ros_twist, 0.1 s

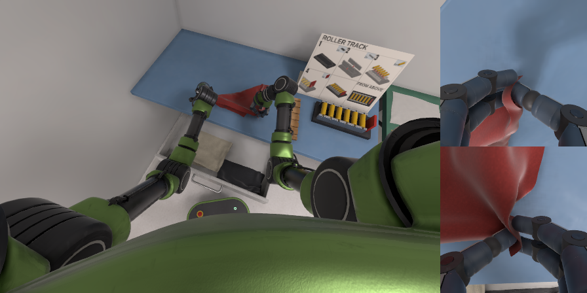R 583 -294 844, 3 -3 -100, -47 -88 1, 0, tips 0 -5 141, 12 7 144, -12 5 143. L 702 -36 856, 34 -14 -93, 92 24 30, 0, tips 0 1 140, 12 -5 143, -12 -6 145. Base. Head -9 66. Camera 94 -10 1584, 40 -6 -91, -15 -99 0

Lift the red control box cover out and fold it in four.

right_twist: {linear: {x: 0.000, y: 0.008, z: 0.127}, angular: {x: -0.06, y: -0.15, z: -0.01}}
right_gripper: {position: 0.000}
right_thumb: {thumb_x: 0.000, thumb_y: 0.000, thumb_z: 0.000}
right_index: {index_x: 0.000, index_y: 0.000, index_z: 0.000}
right_middle: {middle_x: 0.000, middle_y: 0.000, middle_z: 0.000}
left_twist: {linear: {x: 0.011, y: 0.001, z: 0.118}, angular: {x: -0.01, y: 0.05, z: -0.01}}
left_gripper: {position: 0.000}
left_thumb: {thumb_x: 0.000, thumb_y: 0.000, thumb_z: 0.000}
left_index: {index_x: 0.000, index_y: 0.000, index_z: 0.000}
left_middle: {middle_x: 0.000, middle_y: 0.000, middle_z: 0.000}
cmd_vel: {linear: {x: 0.000, y: 0.000}, angular: {z: 0.00}}
head: {pan: 0.00, tilt: 0.00}
